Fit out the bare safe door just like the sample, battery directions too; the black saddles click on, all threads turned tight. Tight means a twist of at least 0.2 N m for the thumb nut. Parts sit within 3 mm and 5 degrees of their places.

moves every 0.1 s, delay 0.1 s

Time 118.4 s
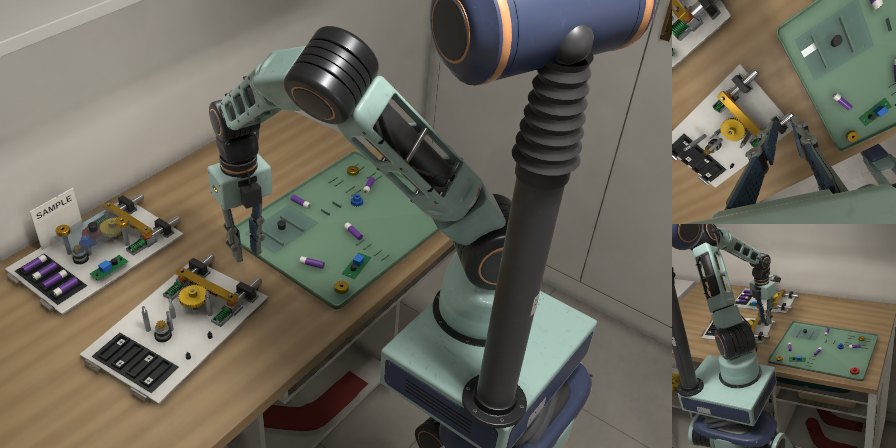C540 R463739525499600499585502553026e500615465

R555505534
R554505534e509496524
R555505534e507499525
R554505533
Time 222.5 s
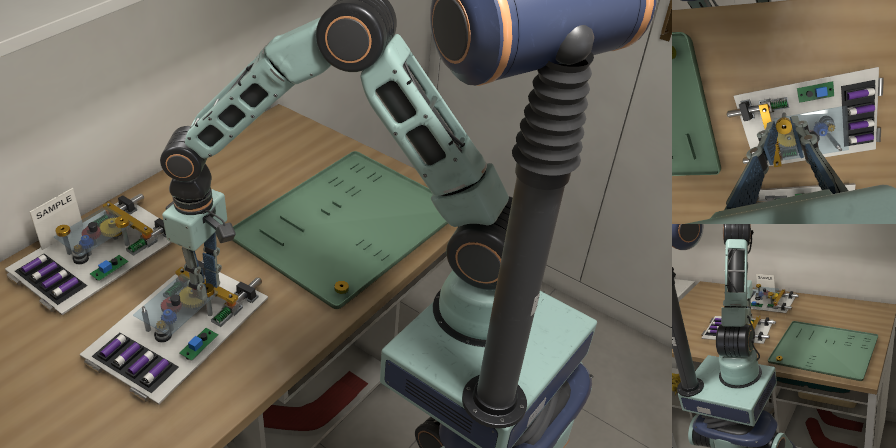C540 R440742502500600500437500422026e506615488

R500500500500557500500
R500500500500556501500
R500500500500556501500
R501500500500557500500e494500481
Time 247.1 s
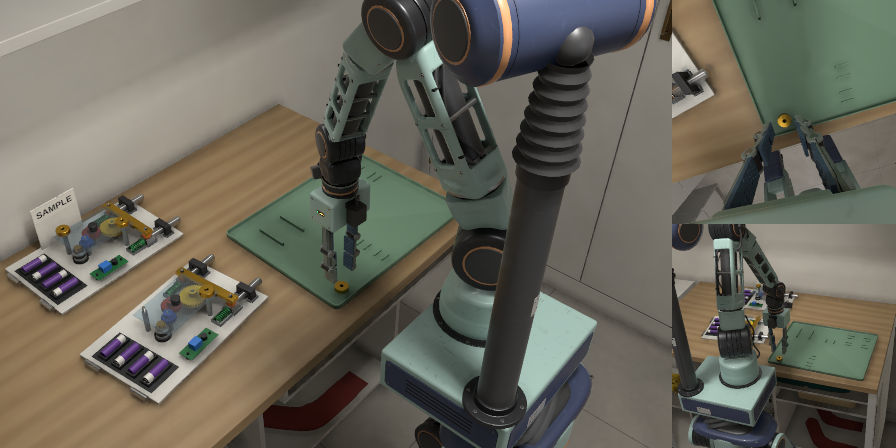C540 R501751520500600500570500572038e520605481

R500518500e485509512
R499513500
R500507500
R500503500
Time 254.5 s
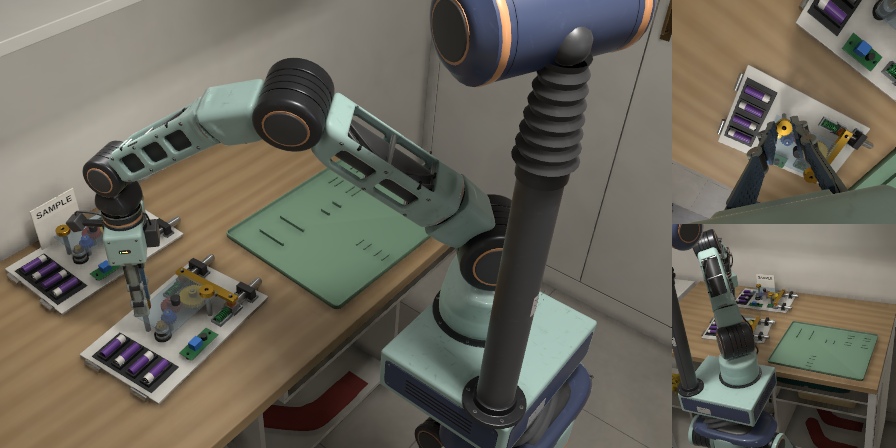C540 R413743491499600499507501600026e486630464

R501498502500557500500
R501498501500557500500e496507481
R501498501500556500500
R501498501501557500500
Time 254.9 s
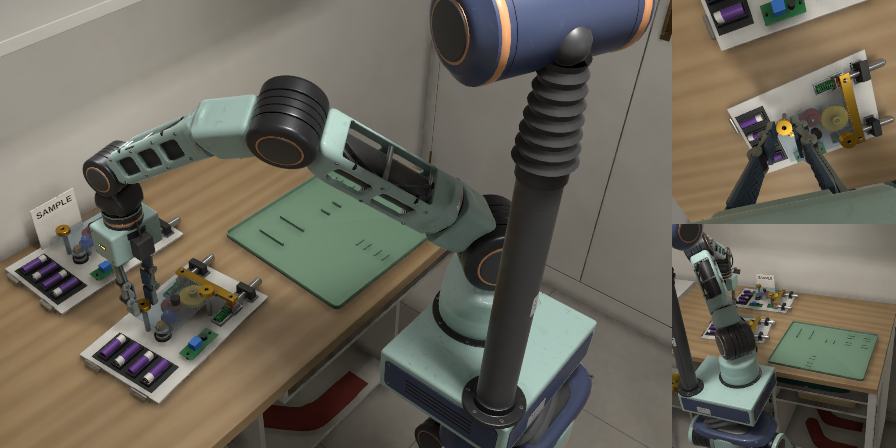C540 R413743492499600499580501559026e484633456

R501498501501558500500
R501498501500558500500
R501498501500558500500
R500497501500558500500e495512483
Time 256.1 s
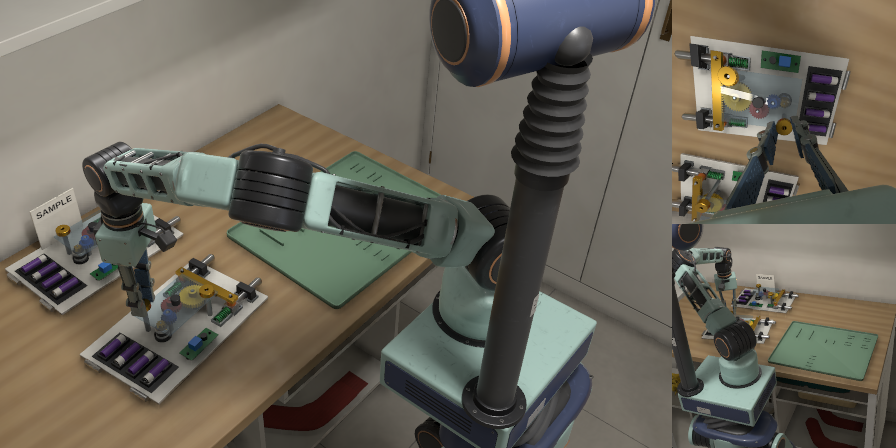C540 R414743491500600499460499408026e479647439

hold
hold
R500497503501500501500
hold
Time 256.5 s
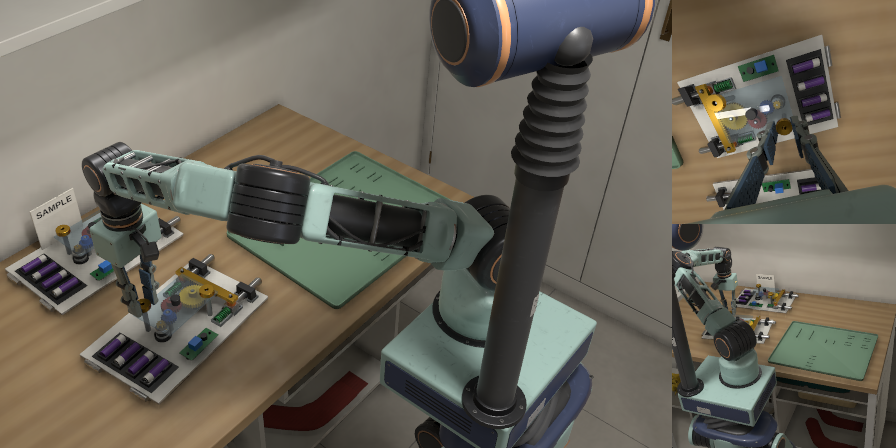C540 R414743491500600499443499418026e479647439

hold
R500500500500500500500
hold
hold
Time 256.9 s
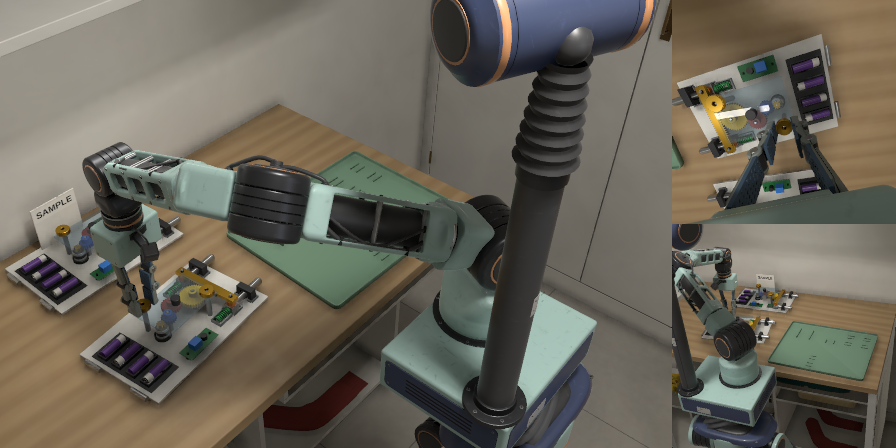C540 R414743491500600499443499418026e479648439

hold
R500500500500500500500
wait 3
R500500500500500500510
R500500500500500500509
hold
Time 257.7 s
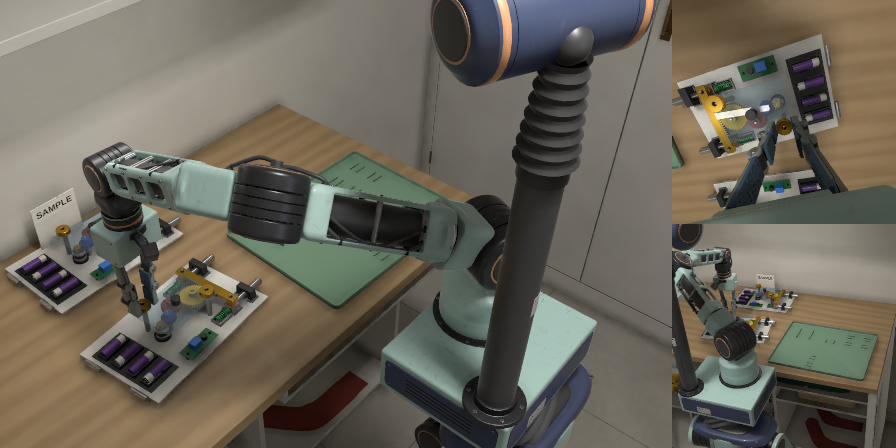C540 R414743491500600499443499418034e479647439

hold
hold
R500499501500484500500
R500498502500460500500
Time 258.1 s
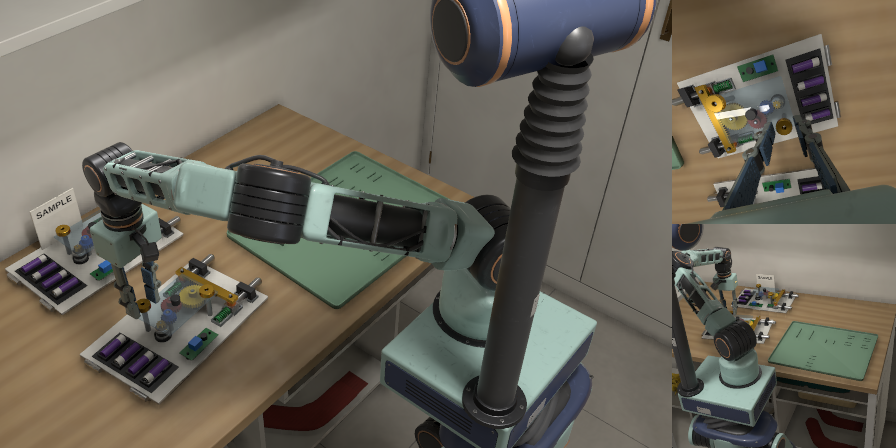C540 R414743491500600499451499413035e479647439

R500497502500447500500
R500498501500443500500e504488510
R500500500500443500500
R500501500500442500500
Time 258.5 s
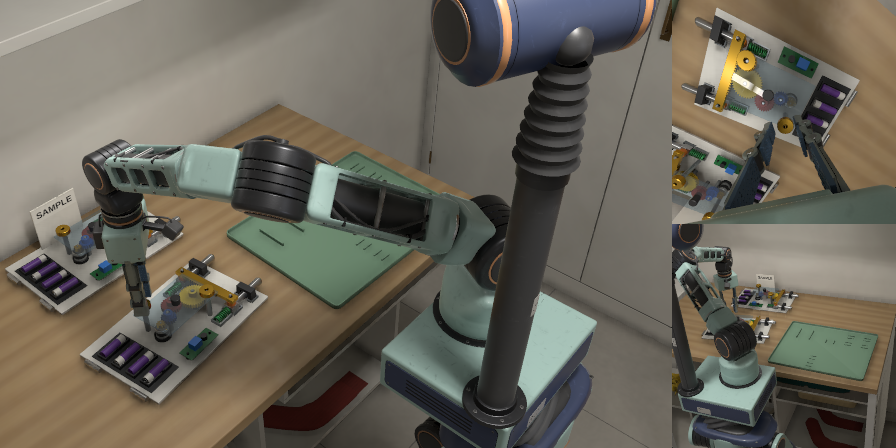C540 R414743492500600499532499405035e481641444

R500500500500443500500
R500500500500443500500e503491511
R500500500500443500500
R500500500500443500500
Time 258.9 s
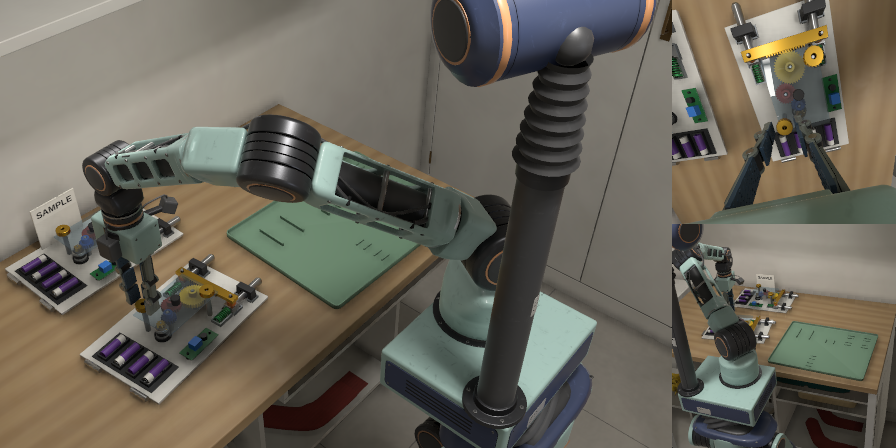C540 R414743492499600500593500463035e482637450

R500500500500442500500
R500500500500443500500
R500500500500443499500e502494513
R500500500500443499500
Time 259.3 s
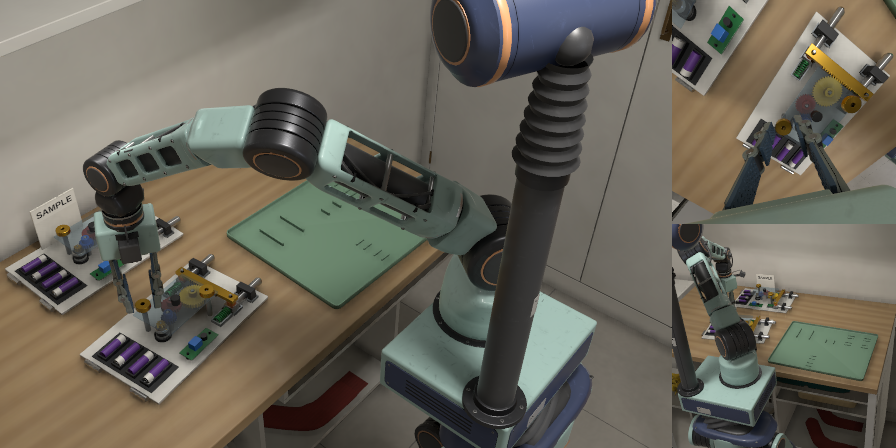C540 R414743492499600500587501549035e484633456

R500501499500443500500
R500500500500444500500
R500500500500444500500
R500500500500443499500e503497514
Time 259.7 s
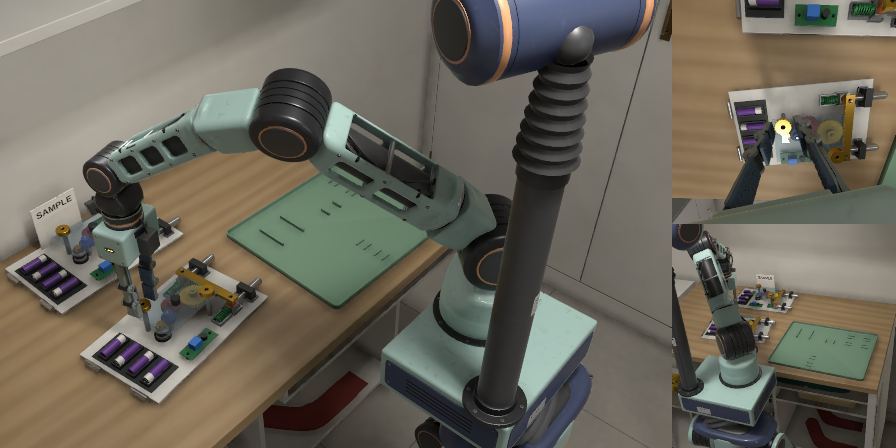C540 R414743492499600500520500598035e486630464

R500500500500442499500
R500500500499443500500
R500501500499443500500
R500501500500442500500
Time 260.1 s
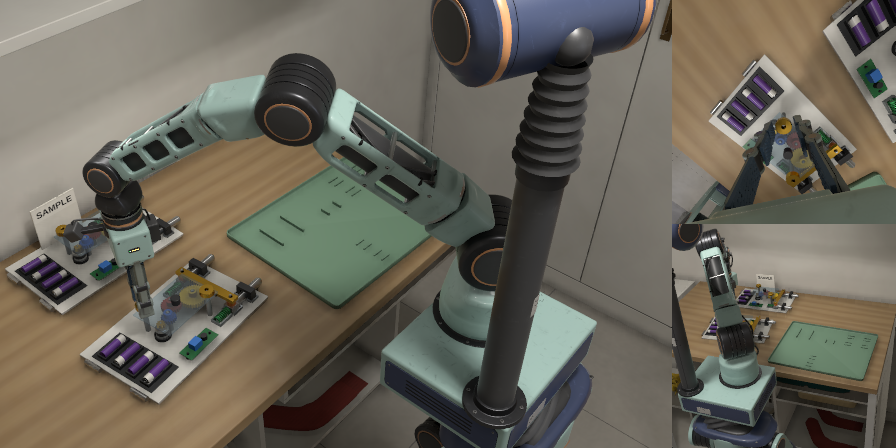C540 R414743492500600499437500578035e487629471

R500500499500443500500e503498513
R500500500500444500500
R500500500500443500500
R500500500500443500500
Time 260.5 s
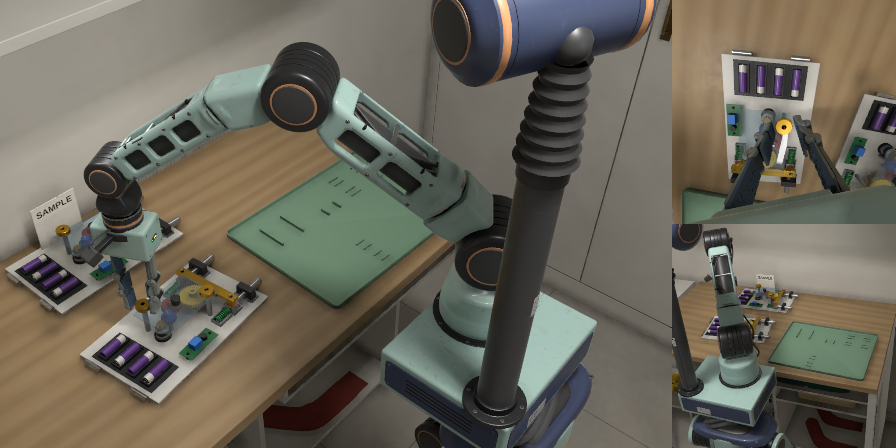C540 R414743492500600500400500502035e488628478

R500500500500442500500
R500500500500443500500e502501514
R500500500500444500500
R500501499500444500500
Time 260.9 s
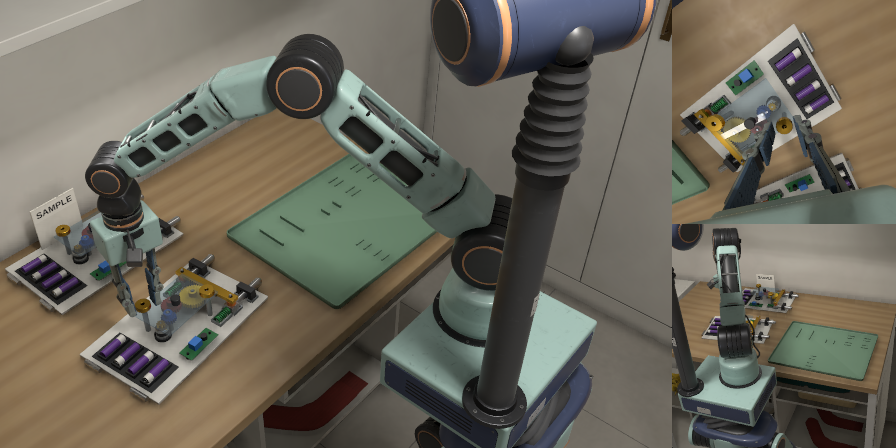C540 R414743492499600500435499424035e490628485

R500501500500459500500
R500500500500481500500
hold
hold
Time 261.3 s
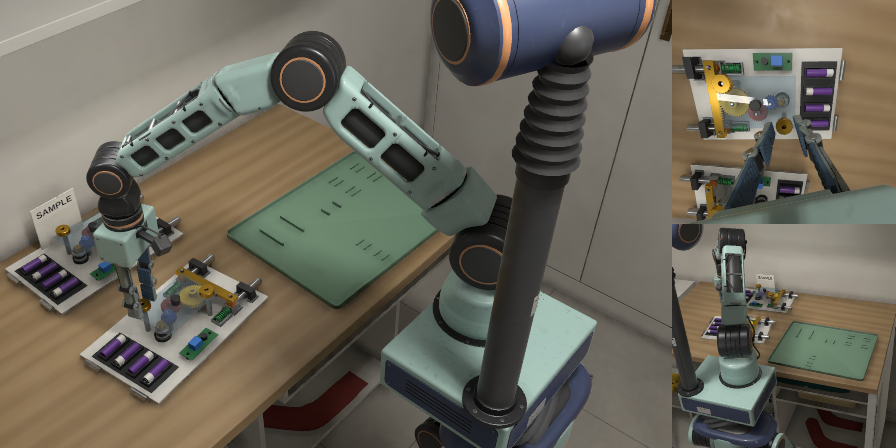C540 R414743492499600500468500405035e490629488

R500500500500501500482
hold
hold
hold
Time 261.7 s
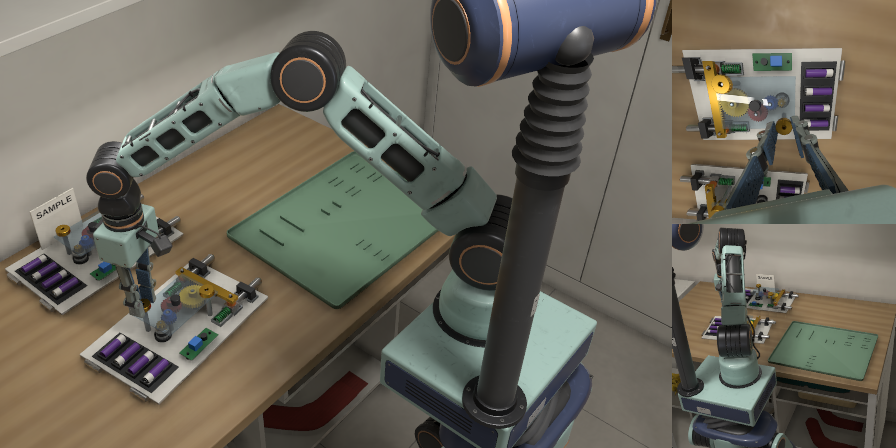C540 R414743492499600500467500406026e490629488

hold
hold
hold
R500500500499515500500
R500500500499539500500
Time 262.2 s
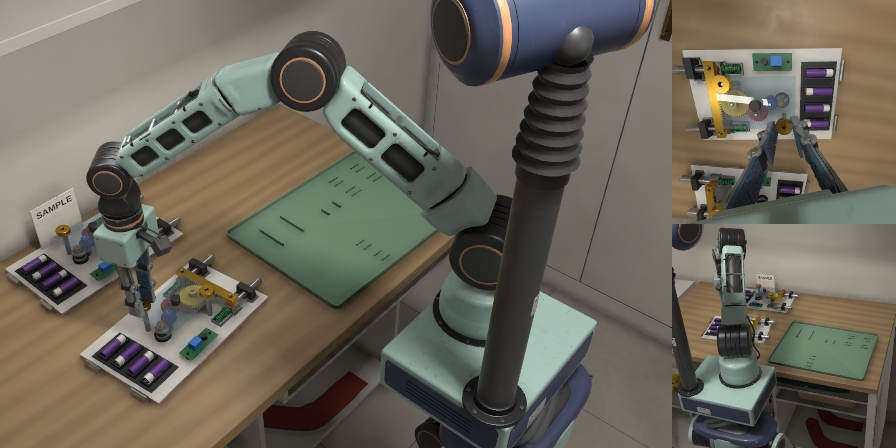C540 R414743492499600500464499407026e490629488

R500500500500553500500
R500500500500556500500e496498481
R500500501500557500500
R500500501500557500500
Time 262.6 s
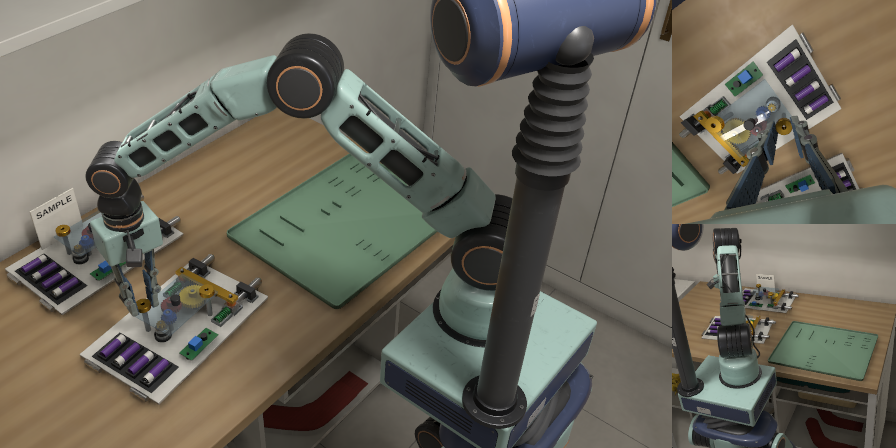C540 R414743492499600499408499460026e489628480

R500500501500557500500
R500499501501556499500
R500499501501557499500
R501499501500557500500e496502481
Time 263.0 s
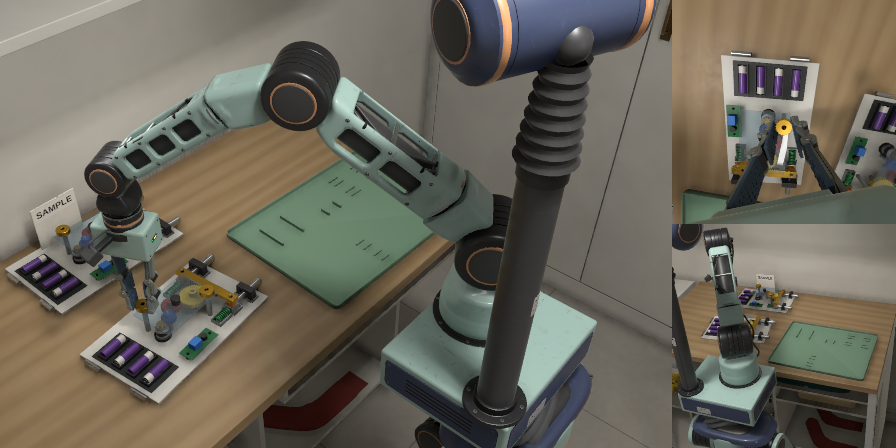C540 R414743492500600499410500544026e487628474

R501499501500557500500
R500499501501557500500
R500499501501557499500
R500499501500557500500
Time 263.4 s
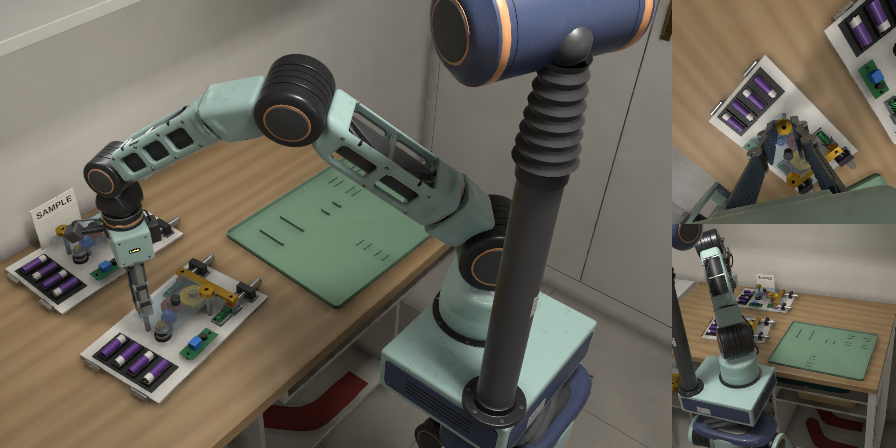C540 R414743491499600499476501597026e486630466

R501499501500558500500
R501499501501558500500e496505482
R501498501501558500500
R501498501500557500500
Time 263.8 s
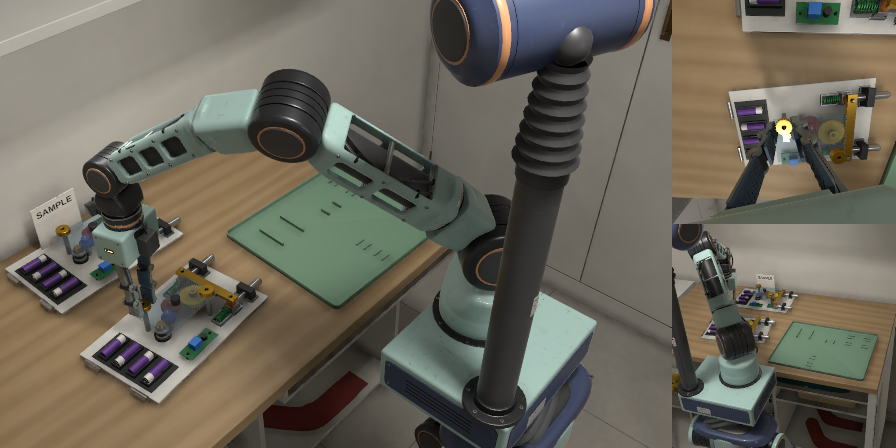C540 R414743491500600499559501581026e484632459

R501498502500557500500e496508483
R501498502501558500500
R501498501501558500500
R501498502501556500500
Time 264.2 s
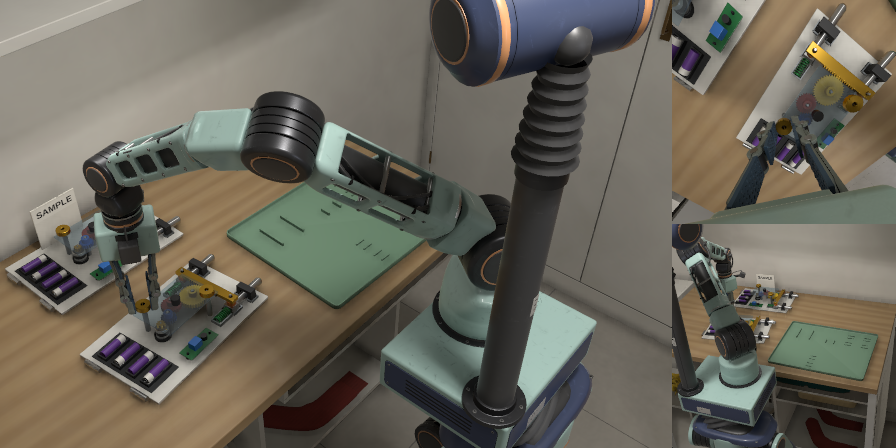C540 R414743491499600499600501506026e483635452

R500498502501556500500
R500498502501558500500
R500497502500557500500e496512485
R500497502500556500500
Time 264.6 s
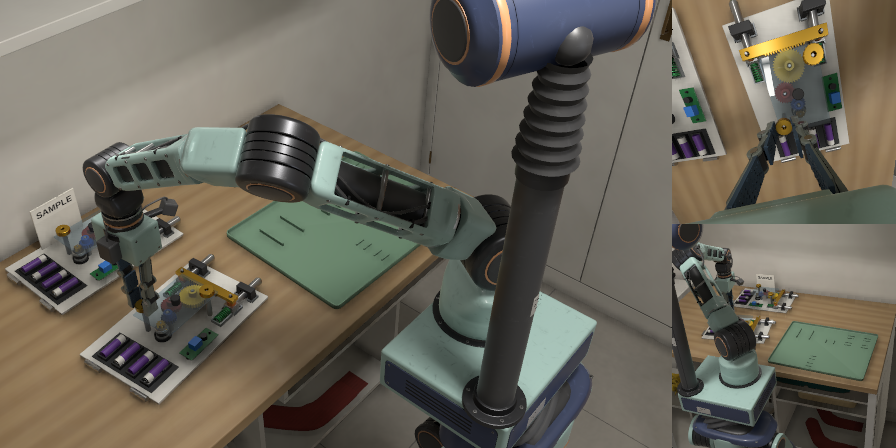C540 R414743491499600499569500428026e481640446

R500497502501557500500
R500497502501557500500
R500497502501558500500
R500497502501557500500e497513487
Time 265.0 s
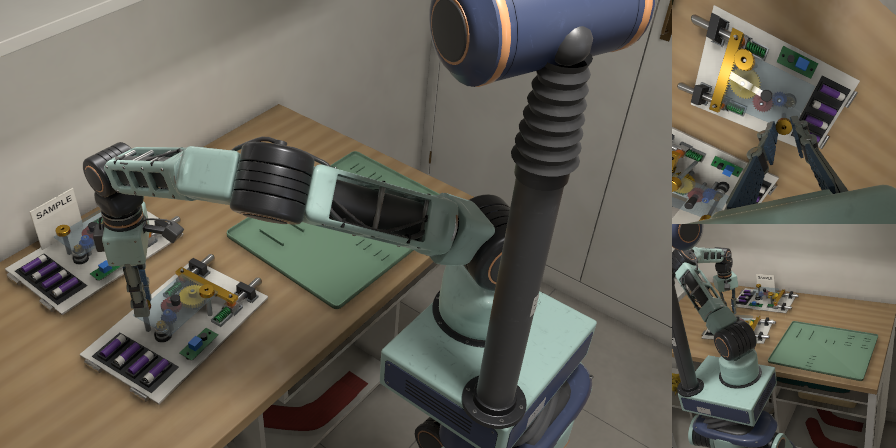C540 R414744491500600499488499401026e480645441

R500497502501541500500
R500497502501518500500
hold
hold
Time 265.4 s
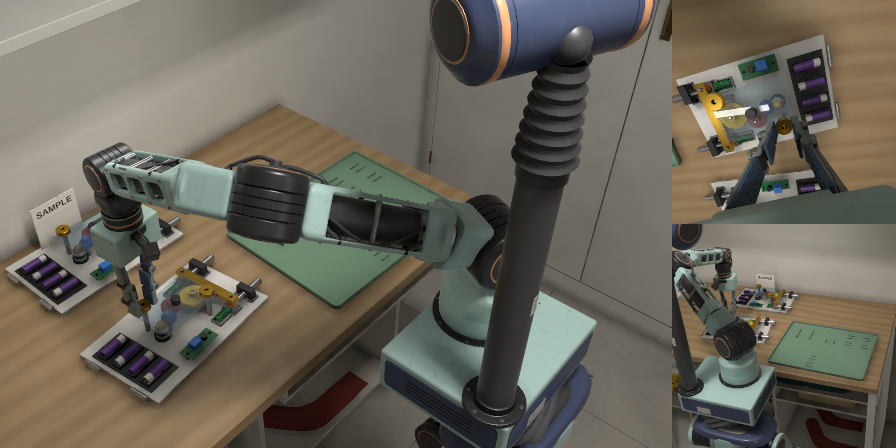C540 R414744491500600499443499418025e479648439

R500500500500500500500
hold
hold
hold
R500500500500500500500
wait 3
R500500500500500500510
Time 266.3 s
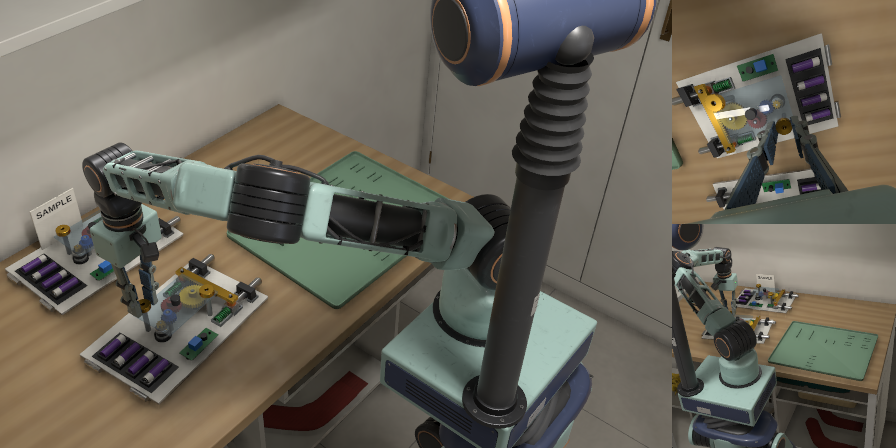C540 R414744491500600499443499418025e479648439

hold
hold
hold
R500500500500499500500
R500499501500482500500
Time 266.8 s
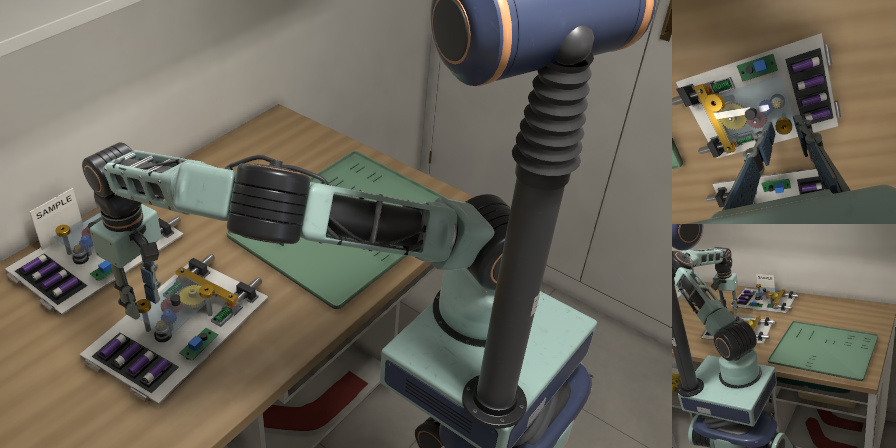C540 R414744491500600499443499418036e479648439

R501498501500459500500
R501498501500447500500
R500499501500444500500e503489509
R499500500500442500500
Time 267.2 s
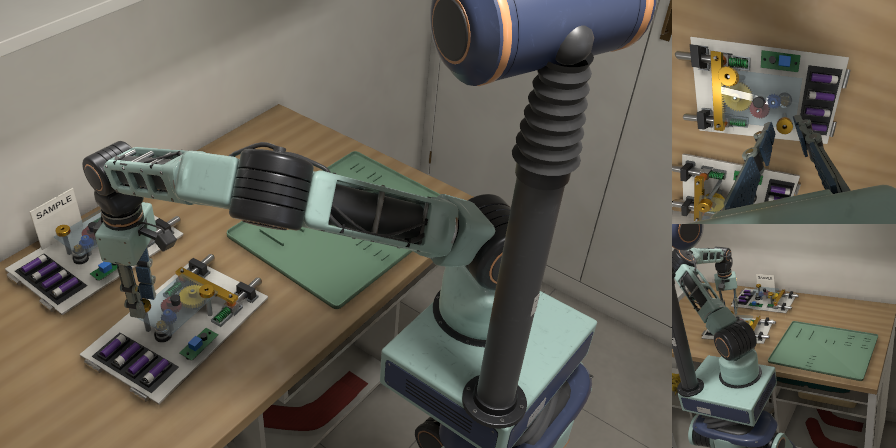C540 R414743492500600499501499400036e480643443

R500501500500442500500
R500500501500443500500
R501500500500442500500e504490512
R500500499500443500500
